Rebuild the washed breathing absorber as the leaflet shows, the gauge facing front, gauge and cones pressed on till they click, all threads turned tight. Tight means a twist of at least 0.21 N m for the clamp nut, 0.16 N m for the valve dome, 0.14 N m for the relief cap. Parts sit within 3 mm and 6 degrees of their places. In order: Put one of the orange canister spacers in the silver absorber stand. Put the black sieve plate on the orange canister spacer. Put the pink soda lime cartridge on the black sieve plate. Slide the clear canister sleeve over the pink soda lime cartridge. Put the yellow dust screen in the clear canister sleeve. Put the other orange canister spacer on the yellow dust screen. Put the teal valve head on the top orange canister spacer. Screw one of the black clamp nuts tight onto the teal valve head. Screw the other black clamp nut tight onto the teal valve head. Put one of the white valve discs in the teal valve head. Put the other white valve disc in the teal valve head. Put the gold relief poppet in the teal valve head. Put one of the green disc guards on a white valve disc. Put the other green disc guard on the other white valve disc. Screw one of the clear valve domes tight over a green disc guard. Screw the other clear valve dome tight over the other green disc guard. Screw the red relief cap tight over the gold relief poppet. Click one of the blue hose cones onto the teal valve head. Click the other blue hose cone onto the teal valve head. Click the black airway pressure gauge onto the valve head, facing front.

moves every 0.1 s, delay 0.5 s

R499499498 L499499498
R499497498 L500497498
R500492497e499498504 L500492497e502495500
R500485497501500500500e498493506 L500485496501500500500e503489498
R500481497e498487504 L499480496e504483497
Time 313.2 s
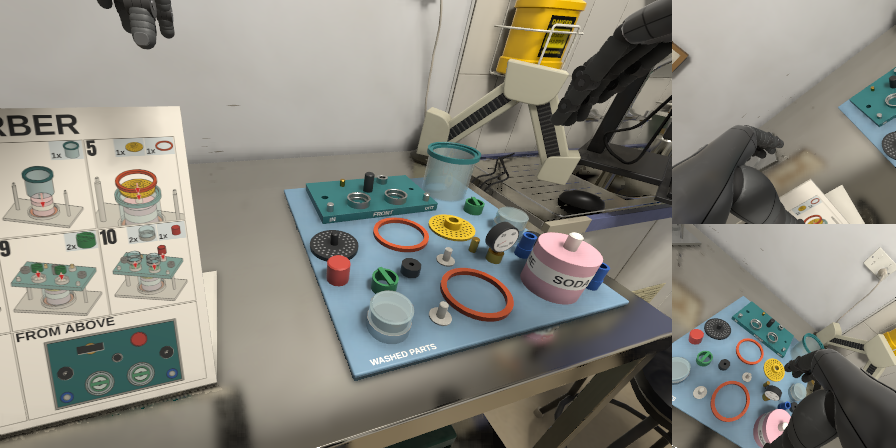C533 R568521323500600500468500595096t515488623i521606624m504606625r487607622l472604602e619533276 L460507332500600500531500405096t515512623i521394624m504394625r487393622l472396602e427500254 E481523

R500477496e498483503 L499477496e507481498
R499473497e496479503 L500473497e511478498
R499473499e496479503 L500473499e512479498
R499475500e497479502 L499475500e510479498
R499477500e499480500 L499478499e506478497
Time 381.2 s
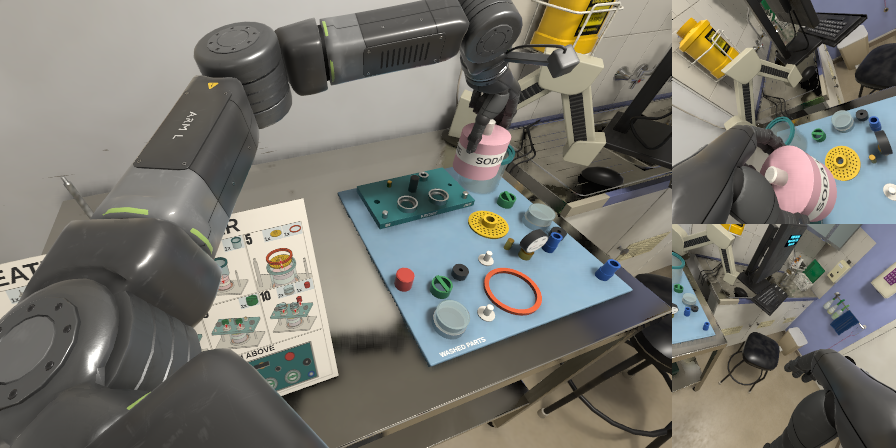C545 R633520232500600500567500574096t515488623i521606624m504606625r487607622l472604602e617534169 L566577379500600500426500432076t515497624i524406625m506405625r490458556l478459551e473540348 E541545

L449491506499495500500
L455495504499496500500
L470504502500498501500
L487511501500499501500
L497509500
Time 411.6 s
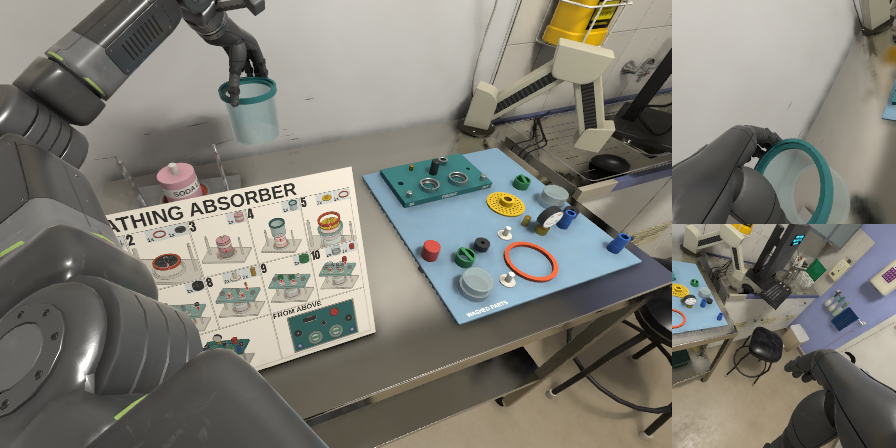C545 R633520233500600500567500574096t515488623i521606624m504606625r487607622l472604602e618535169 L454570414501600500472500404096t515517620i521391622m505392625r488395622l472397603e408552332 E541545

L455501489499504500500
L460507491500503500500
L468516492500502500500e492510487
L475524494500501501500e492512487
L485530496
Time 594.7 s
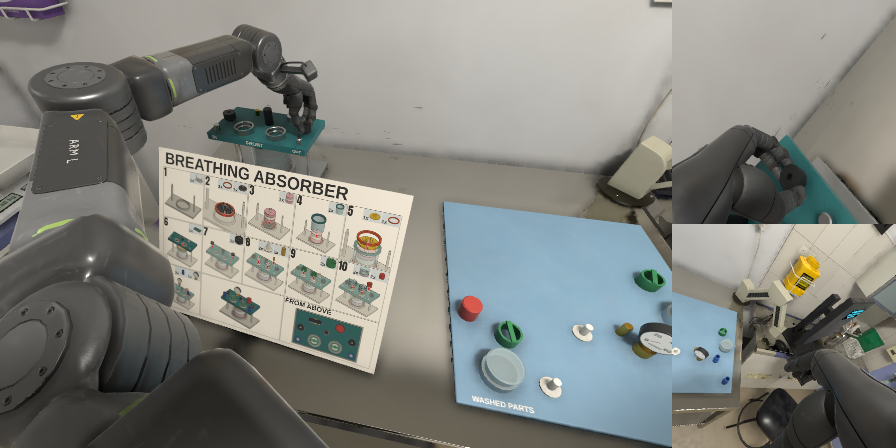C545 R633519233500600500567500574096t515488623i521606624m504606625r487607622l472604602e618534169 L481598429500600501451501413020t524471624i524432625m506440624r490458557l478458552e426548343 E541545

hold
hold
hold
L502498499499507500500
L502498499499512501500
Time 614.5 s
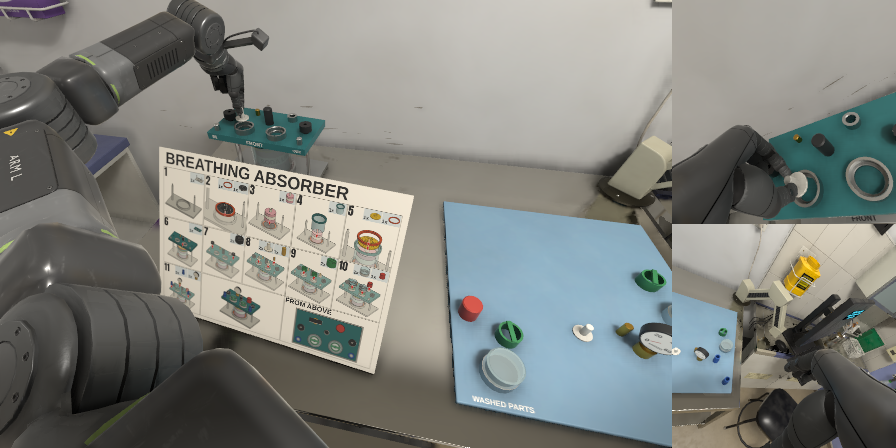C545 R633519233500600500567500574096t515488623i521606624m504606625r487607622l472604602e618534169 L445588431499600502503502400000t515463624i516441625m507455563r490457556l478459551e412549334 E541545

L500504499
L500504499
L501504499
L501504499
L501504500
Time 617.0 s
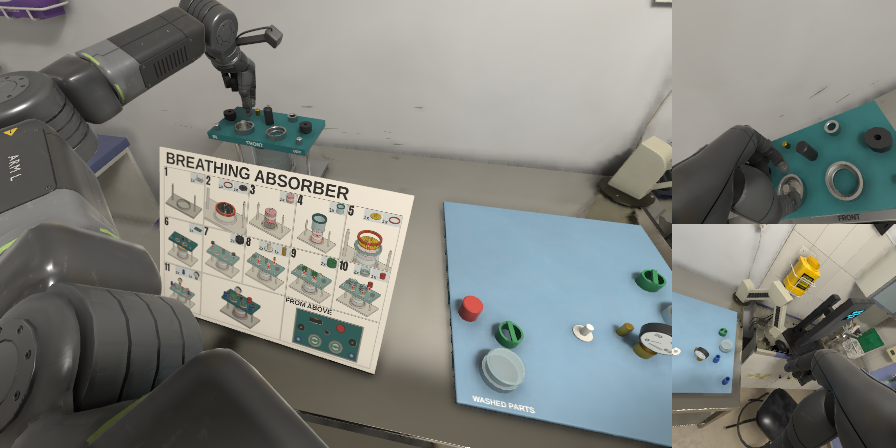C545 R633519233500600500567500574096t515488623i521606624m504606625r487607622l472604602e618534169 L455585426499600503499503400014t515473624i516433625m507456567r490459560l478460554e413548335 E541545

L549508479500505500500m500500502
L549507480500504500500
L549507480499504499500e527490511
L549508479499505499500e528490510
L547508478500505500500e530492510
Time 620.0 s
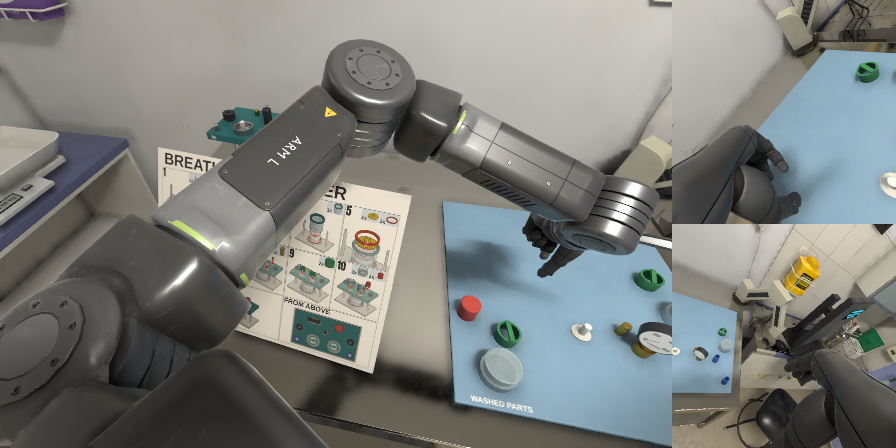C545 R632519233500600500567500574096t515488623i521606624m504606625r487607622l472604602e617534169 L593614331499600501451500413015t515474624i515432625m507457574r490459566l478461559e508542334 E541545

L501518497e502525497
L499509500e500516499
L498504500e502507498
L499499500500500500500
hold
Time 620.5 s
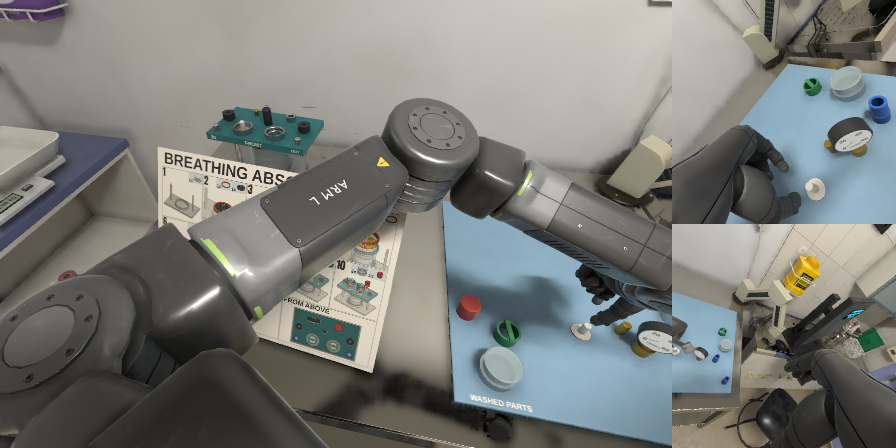C545 R632519233500600500567500574096t515488623i521606624m504606625r487607622l472604602e617534170 L608621313499600500445500416015t515474624i515432625m507457574r490459566l478461559e522554322 E541545

hold
hold
L498498500
Le501496499
Le503487497
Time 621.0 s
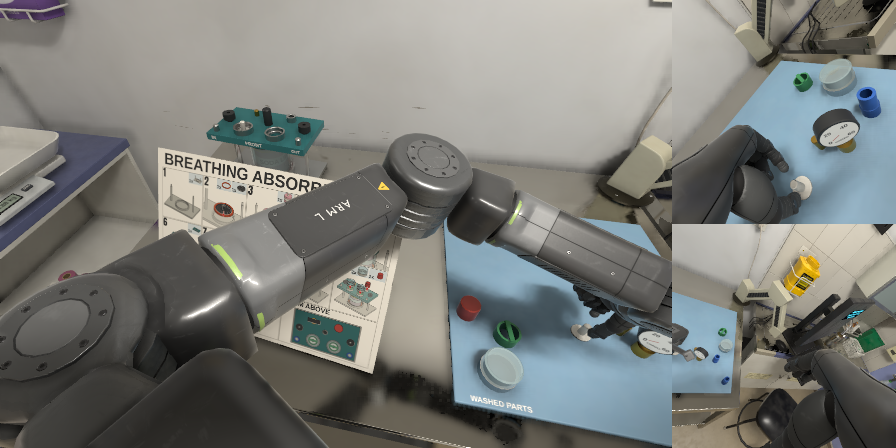C545 R632520233500600500567500574096t515488623i521606624m504606625r487607622l472604602e617534169 L609627312500600500445500417015t515474624i515432625m507457574r490459566l478461559e523561321 E541545

Le506480494
Le507477492
Le505480492
hold
hold
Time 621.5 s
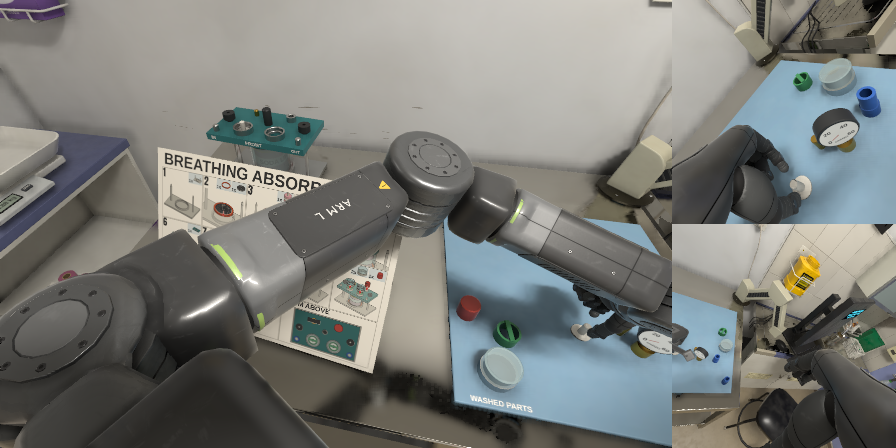C545 R632519233500600500567500574096t515488623i521606624m504606625r487607622l472604602e617534169 L608627312500600500445500417015t515474624i515432625m507457574r490459566l478461559e523560321 E541545

hold
hold
hold
L498503501t500496500i500503500
L498507501t500495500i500505500
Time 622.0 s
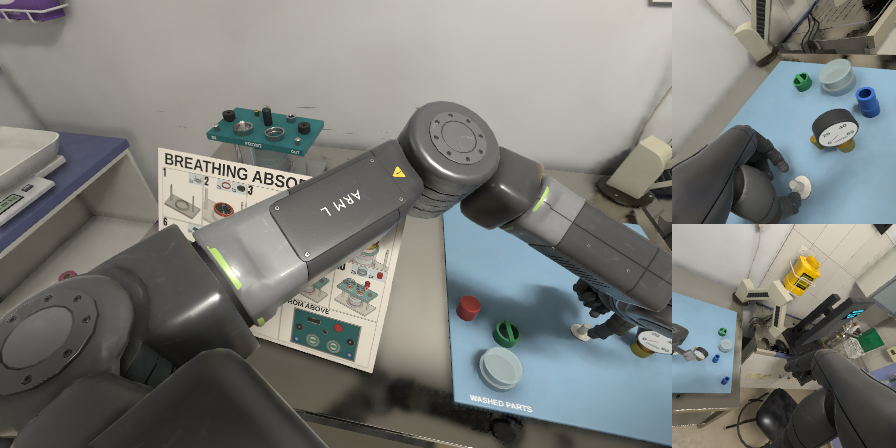C545 R632520233500600500567500574096t515488623i521606624m504606625r487607622l472604602e617534170 L609627312500600500445500417015t515474624i515432625m507457574r490459566l478461559e525551319 E541545

L498508501t500495500e499511501
L498507500499500499500t500496500i501505500e498514503
L498504500t500496500i501505500e498513503
L498501500500501500500t500496500i501505500e498508502
Lt499496500i500505500
Lt499495500i500505500
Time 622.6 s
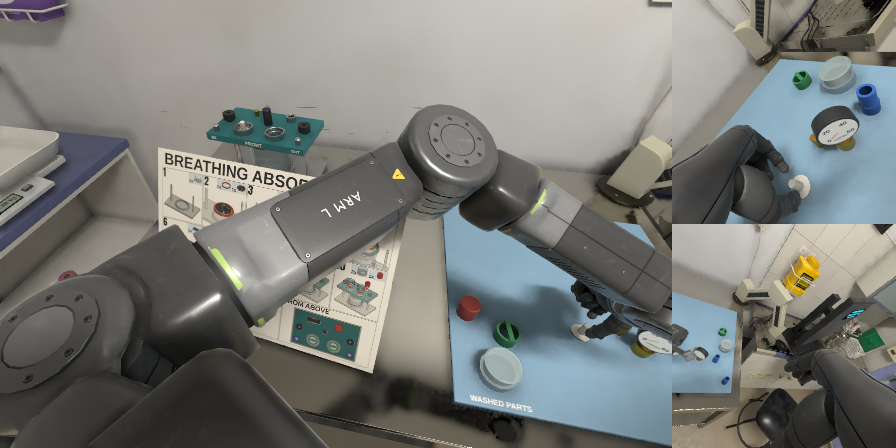C545 R632520233500600500567500574096t515488623i521606624m504606625r487607622l472604602e617534170 L608629312500600500445500417011t515471624i515434625m507457574r490459566l478461559e525552319 E541545

Lt500498499i500502499
L499499500t501494498i501506498m500500498r500500498l501500499
Lt501492497i501509497m500500497r500500497l501500497
Lm500500497
Lt501491497m500500497r500500497e500507500
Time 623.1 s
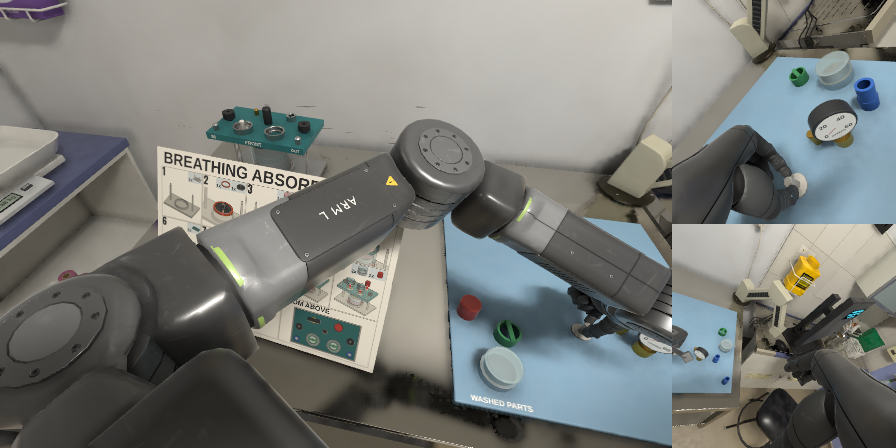C545 R632519233500600500567500574096t515488623i521606624m504606625r487607622l472604602e617533170 L608630312500600500444500417002t515466625i516441626m507457574r490459566l478461559e524557320 E541545

Lm500500497r500500497l501499498
Lm500500497l501499498
Li502509497m500500497r500500497l500500498
Lm500500497l500500498
hold
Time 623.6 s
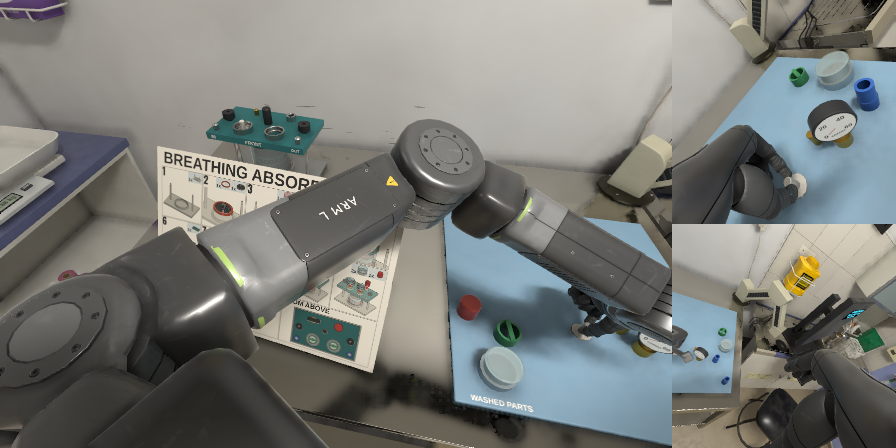C545 R632519233500600500567500574096t515488623i521606624m504606625r487607622l472604602e617533170 L608630312500600500444500417000t515465624i516442626m507456571r490459564l479460557e524557320 E541545

Lm500500497r500499497l500499498
L498499500
L497498501
L497498501m500499498r500499499l500499499
hold
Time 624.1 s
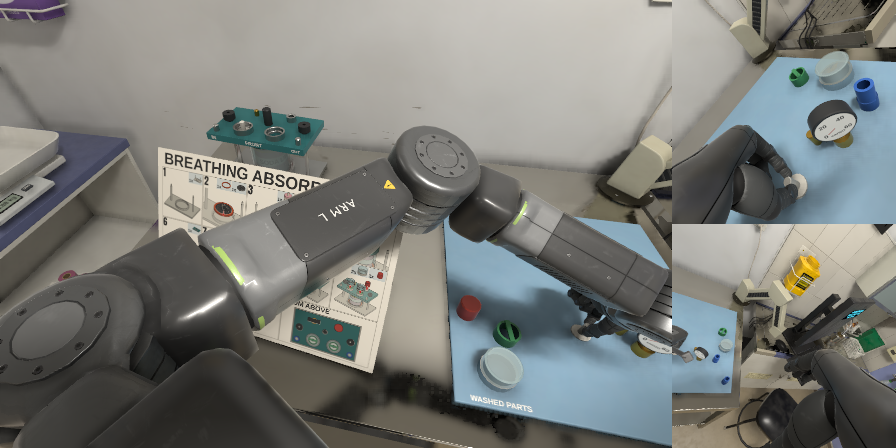C545 R632520233500600500567500574096t515488623i521606624m504606625r487607622l472604602e617534170 L608631312500600500444500417000t515464624i516442626m507456567r490460560l479460554e523559321 E541545

hold
L498489499r500499499e498501502
L496479501e495501506
L486473509500499500500e486501515
L475471518500498500500e476495524
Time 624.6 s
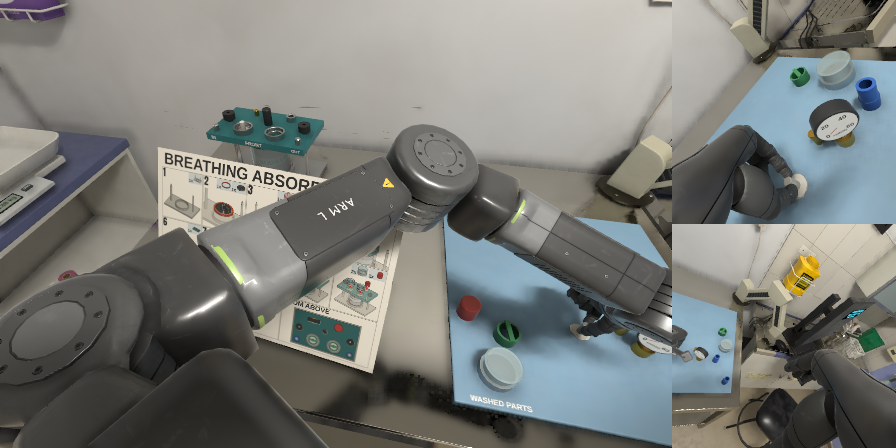C545 R632520233500600500567500574096t515488623i521606624m504606625r487607622l472604602e617534170 L608631313500600500444500417000t515464624i517442626m507456564r490458557l478459552e523559321 E541545

L465476526500497500500e470490528
L459485530500496500500e466490528
L457487532500496500500e463490527
L458489531500496500500t502492498e462492524
L457489531500496500500e461493522
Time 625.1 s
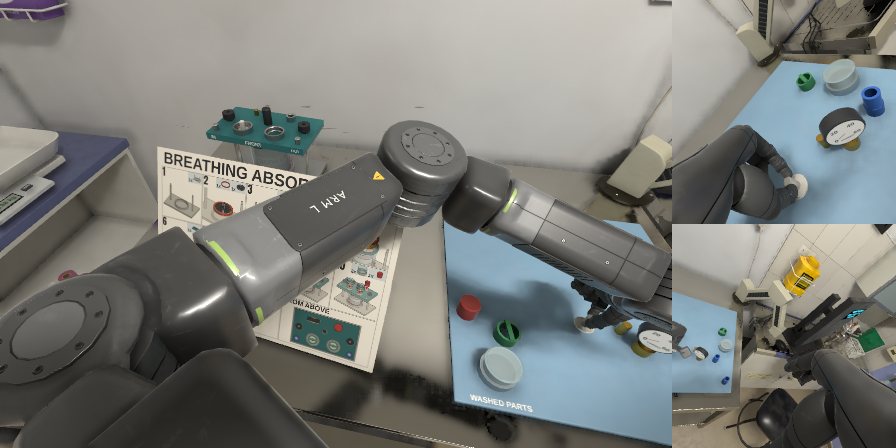C545 R632520233500600500567500574096t515488623i521606624m504606625r487607622l472604602e617534170 L606624314500600500445500417001t515464624i517442626m507455563r490457556l478458551e520559325 E541545

L458486531500496500500e458492519
L457489530499496501500e458491516
L457488532499496501500
L457488532500496500500
L458488531500496500500
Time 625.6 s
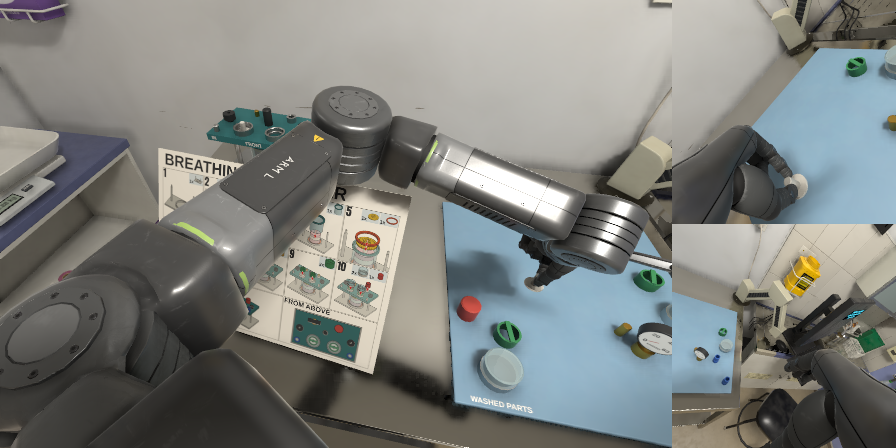C545 R632520233500600500567500574096t515488623i521606624m504606625r487607622l472604602e617534169 L586615330500600500450500413001t515464624i517442626m507455563r490457556l478458551e501554340 E541545

L457488531500496501500
L458488531500496501500e456494503
L457488531500496500500e456495500
L457488532500495500500e456497498
L457490531500495501500e459500496
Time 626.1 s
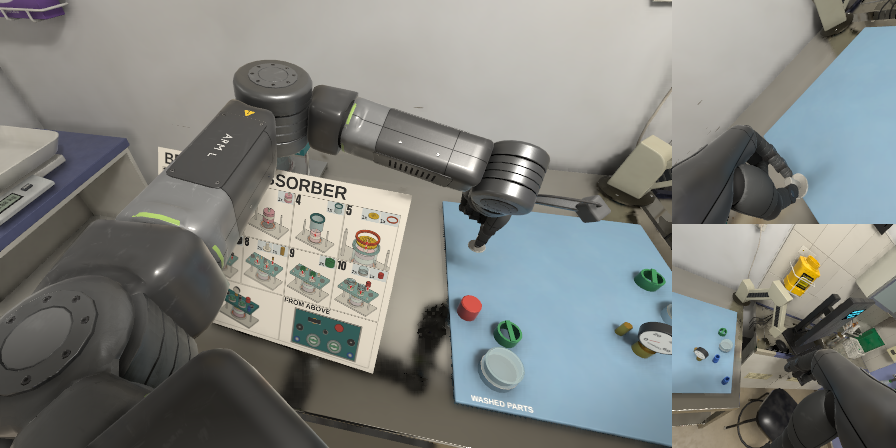C545 R633519233500600500567500574096t515488623i521606624m504606625r487607622l472604602e617534169 L564609347501600500457500410001t516465624i517443626m507455563r490457556l478458551e477550349 E541545

L458486531500496500500e459496493
L457489531500496500500
L458488531500496500500
L458487532500496500500
L459488531500496500500
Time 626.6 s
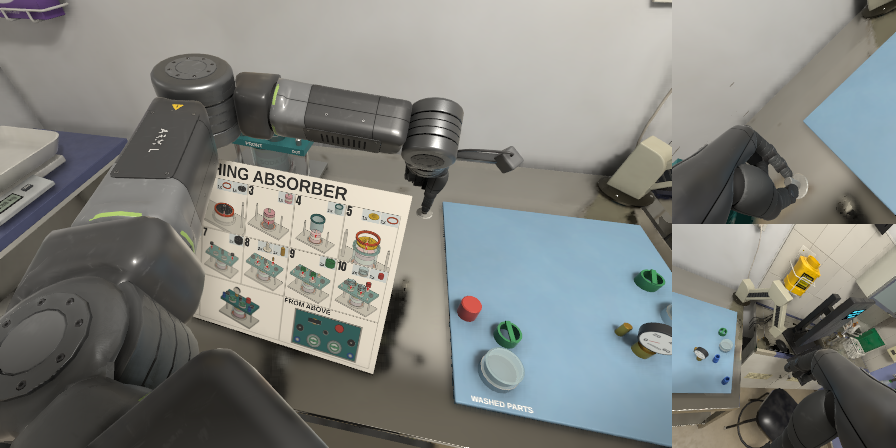C545 R633520233500600500567500574096t515488623i521606624m504606625r487607622l472604602e618534169 L542603364500600500464500407001t516465624i517443626m507455563r490457556l478458551e453549350 E541545

L459488531501496501500
L458488531501496501500e476499489
L458488530500496500500
L458488531500496500500
L458489531500496500500
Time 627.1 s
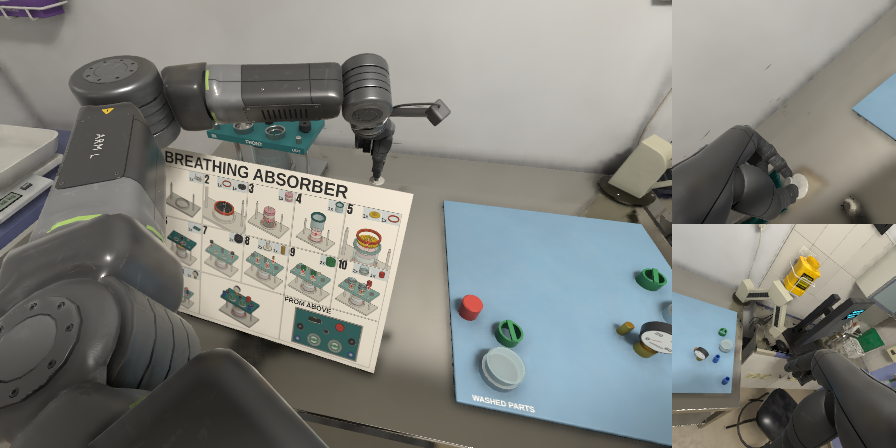C545 R633519233500600500567500574096t515488623i521606624m504606625r487607622l472604602e618533169 L520596382500600499471500404001t516465624i517443626m507455563r490457556l478458551e433548346 E541545

L458488531500496500500
L458488531500495500500
L459488531501495500500
L460489530501496500500
L463490528501497500500
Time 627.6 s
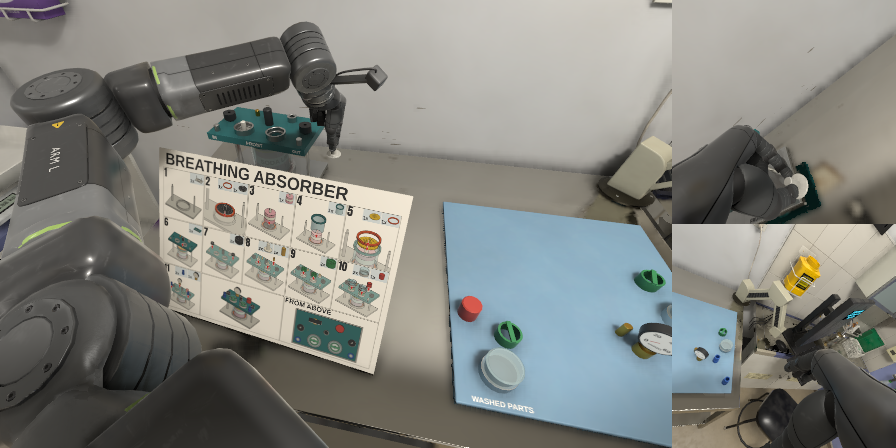C545 R633520233500600500567500574096t515488623i521606624m504606625r487607622l472604602e618534169 L498591399500600500478500402001t516465624i517443626m507455563r490457556l478458551e421550341 E541545

L468499524500497501500
L475509519
L485515511501499500500
L494516504501499500500
L500510499
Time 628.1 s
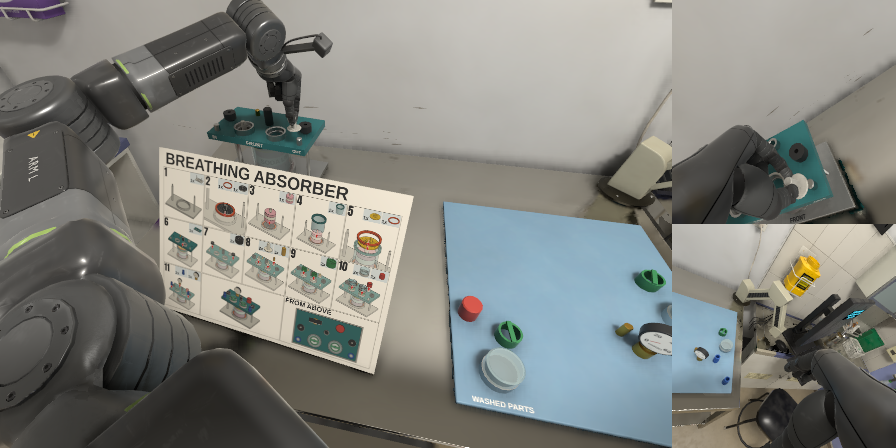C545 R633519233500600500567500574096t515488623i521606624m504606625r487607622l472604602e618534169 L476585416501600500486500401001t516465624i517443626m507455563r490457556l478458551e416551338 E541545

L501502499
hold
Lt502491498
hold
hold
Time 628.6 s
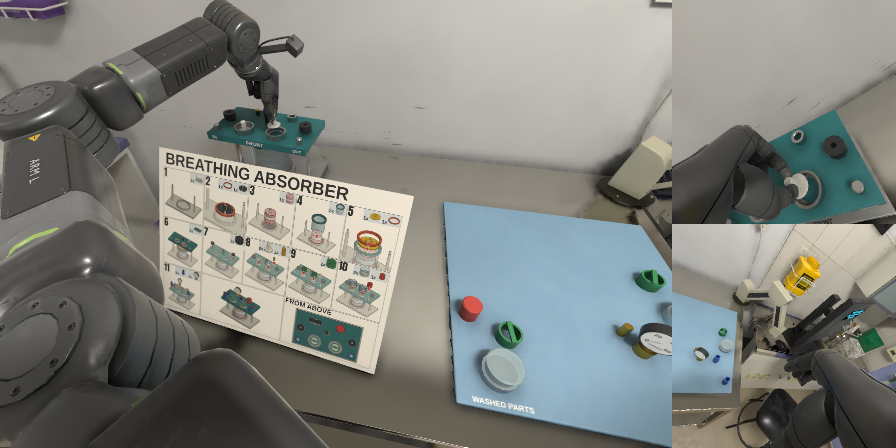C545 R633519233500600500567500574096t515488623i521606624m504606625r487607622l472604602e618534169 L464590425500600500489500401001t516465624i517443626m507455563r490457556l478458551e416552337 E541545

L501499498e500496499
L502499498
hold
hold
hold
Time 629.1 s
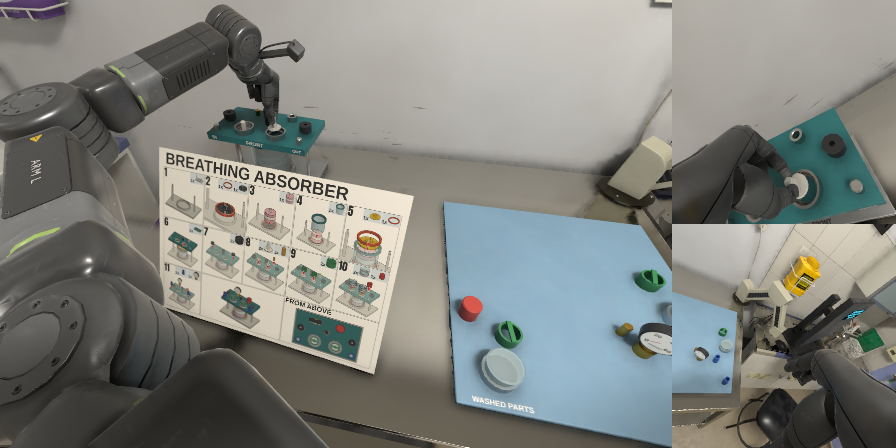C545 R633519233500600500567500574096t515488623i521606624m504606625r487607622l472604602e618534169 L464591425500600500490500401001t516465625i517443626m507455563r490457556l478458551e416552337 E541545

L501500499
L501502498500500501500
L501503497
L501504498501500501500
L500505499
L500505499
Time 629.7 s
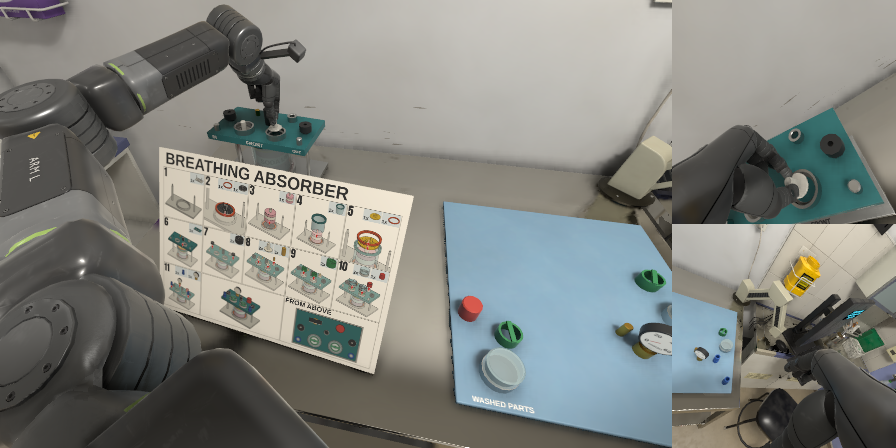C545 R633519233500600500567500574096t515488623i521606624m504606625r487607622l472604602e618534169 L465591425500600500490500401001t516465625i517443626m507455563r490457556l478458551e416551337 E541545

L500504499
L501504499
L501503500
hold
L500499499
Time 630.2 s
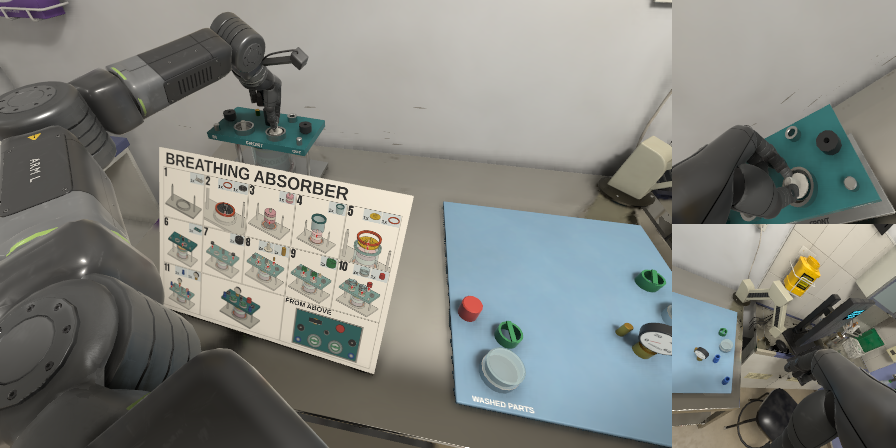C545 R633519233500600500567500574096t515488623i521606624m504606625r487607622l472604602e618534169 L465593424499600501490501401001t516465625i517443626m507455563r490457556l478458551e415552337 E541545

hold
L500499499
hold
hold
Le501494500
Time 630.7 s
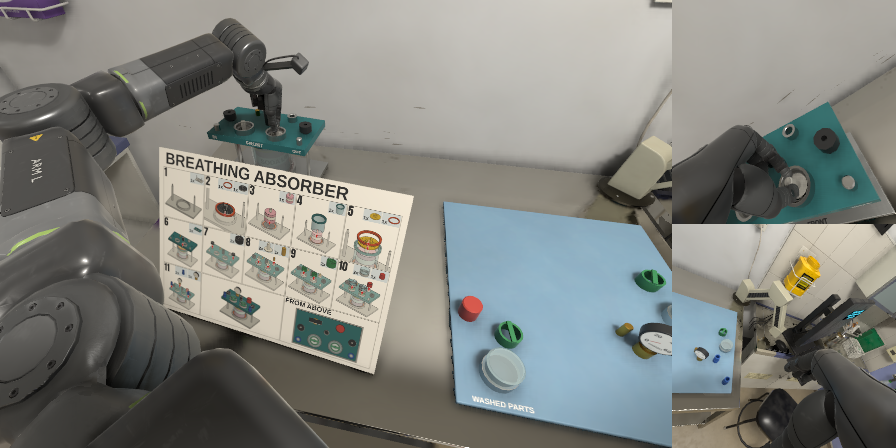C545 R633519233500600500567500574096t515488623i521606624m504606625r487607622l472604602e618534169 L465595424499600501490501401001t516465625i517443626m507455563r490457556l478458551e415552337 E541545

hold
Le501491499
Le500490498
hold
Le501489499
hold
Le502489500
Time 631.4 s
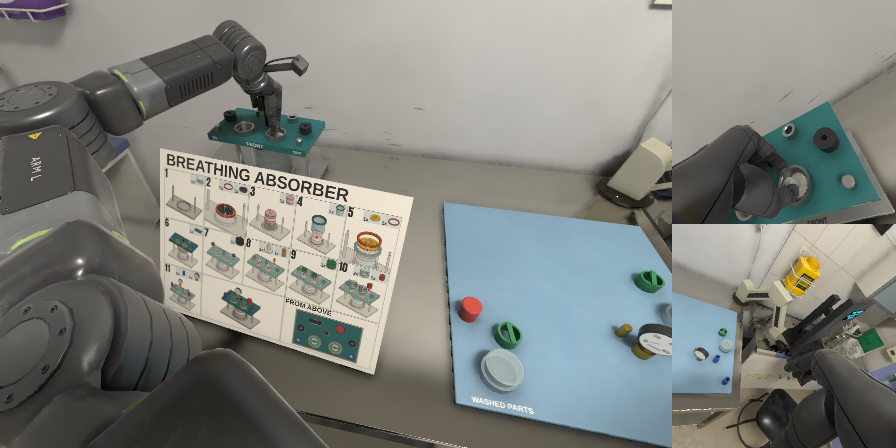C545 R633520233500600500567500574096t515488623i521606624m504606625r487607622l472604602e618534169 L465596424499600501490501401001t516465625i517443626m507455563r490457556l478458551e415552337 E541545

hold
hold
hold
Lt500494498i500506498
Lt500499500i500501500
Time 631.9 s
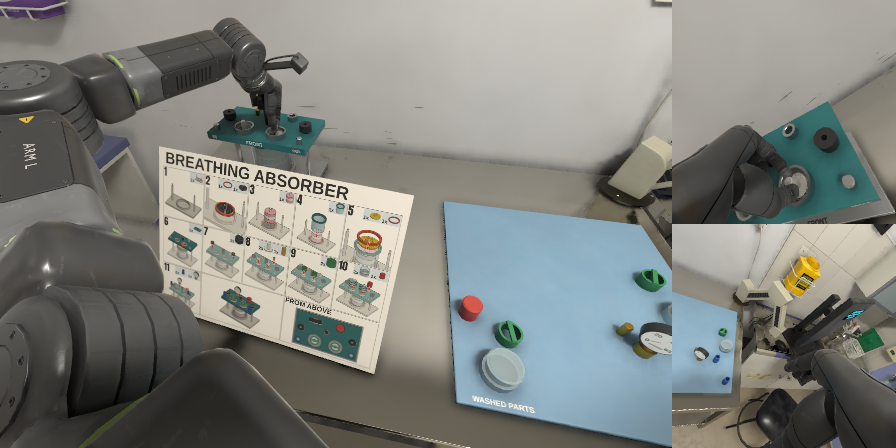C545 R633519233500600500567500574096t515488623i521606624m504606625r487607622l472604602e618534169 L465595424499600501490501401001t516465625i517443626m507455563r490457556l478458551e415546337 E541545

Lt500501500i500499500
L500497499t500501500i500499500
L500489499t500502500i500498500e499503500
L502479498t500502500i500498500e500504501
L512474491500502500500t500506500i499494500m500500502r500501502l500501501e501501501
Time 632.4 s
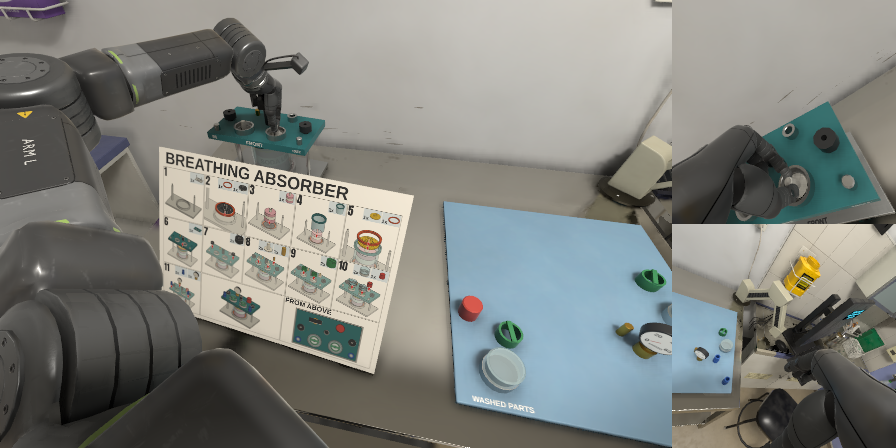C545 R633519233500600500567500574096t515488623i521606624m504606625r487607622l472604602e618534169 L465595424499600501490501401001t516465625i516442626m507455563r490457556l478458551e416544336 E541545

L524475483500505500500t500511500i499489500m500503504r500503503l501502505e502498501
L535487476500507500500t499511500i499489500m500501507r500502506l500501503
L542500472500508500500t499507499m500500504r500501504l501502504
L545507470500509500500m499500506l501502503
L544509470499509500500m499500505r500500502
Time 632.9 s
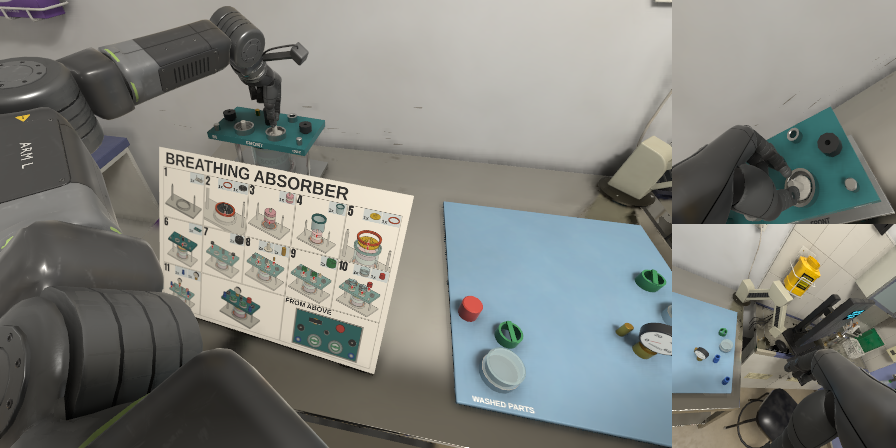C545 R633519233500600500567500574096t515488623i521606624m504606625r487607622l472604602e618534169 L466590424499600501489501401005t516468625i516439626m507455563r490457556l478458551e415545336 E541545

L545509469499509500500r500500502l500500502
L545509469500509500500r500500502
L544508470500509499500r500500502l500500501e515491507
L544509470499509499500r500500502l500500501
L543508470500508500500m500500501r500500502l500500501
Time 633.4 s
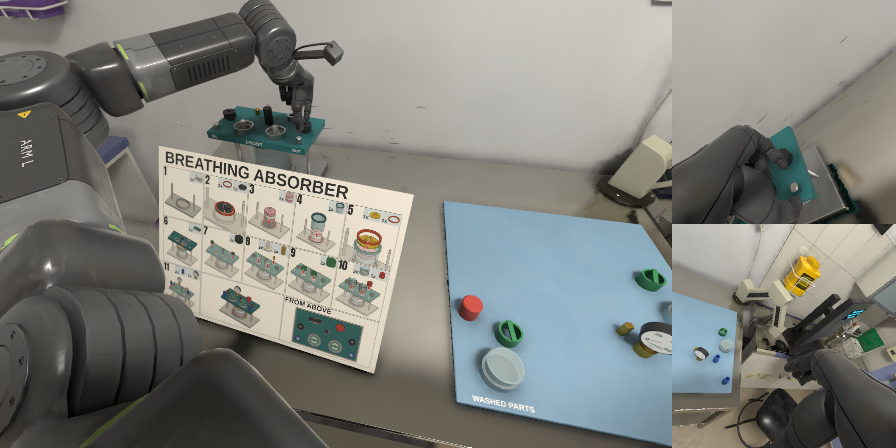C545 R633519233500600500567500574096t515488623i521606624m504606625r487607622l472604602e618534169 L486587410499600501476501403021t515479624i515428626m506457571r490460562l479461557e417544337 E541545

L543509470500508500500
L544508470500509499500e527491509
L544508470499509499500e530491509
L543508470499509500500e531491508
L543508470500509500500
